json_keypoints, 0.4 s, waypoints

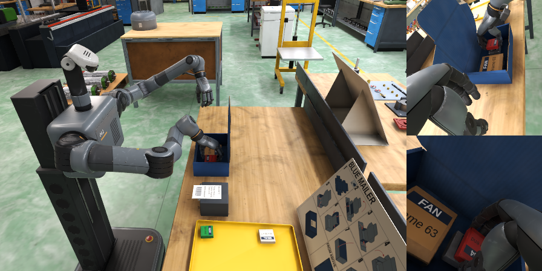R 532 147 51, 0 0 -100, 100 -1 0, 51, tips 17 12 123, 26 79 125, 6 79 124, -15 79 121. L 467 463 194, -12 0 -99, -59 80 8, 34, tips 17 -22 124, 26 -72 125, 6 -72 125, -15 -73 121. Base. Camera 591 -911 843, -7 84 -53, 100 7 -4
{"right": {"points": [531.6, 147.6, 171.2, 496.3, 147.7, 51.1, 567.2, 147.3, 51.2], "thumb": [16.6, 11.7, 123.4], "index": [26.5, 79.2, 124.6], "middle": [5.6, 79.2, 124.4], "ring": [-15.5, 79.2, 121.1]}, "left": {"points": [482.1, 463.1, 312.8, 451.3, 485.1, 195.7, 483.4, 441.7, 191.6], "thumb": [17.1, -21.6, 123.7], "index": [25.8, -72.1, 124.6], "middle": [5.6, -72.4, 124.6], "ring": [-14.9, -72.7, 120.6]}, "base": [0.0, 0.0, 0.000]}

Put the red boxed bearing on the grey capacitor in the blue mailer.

{"right": {"points": [532.1, 146.7, 166.3, 503.9, 146.9, 46.2, 560.8, 146.6, 46.4], "thumb": [17.6, 26.8, 121.9], "index": [26.0, 70.9, 123.6], "middle": [5.6, 73.4, 123.3], "ring": [-15.5, 77.1, 121.2]}, "left": {"points": [481.3, 462.6, 312.4, 450.8, 485.2, 195.4, 482.7, 441.2, 191.3], "thumb": [17.2, -21.4, 123.7], "index": [25.9, -72.5, 124.8], "middle": [5.6, -72.5, 124.7], "ring": [-15.2, -72.6, 120.7]}}
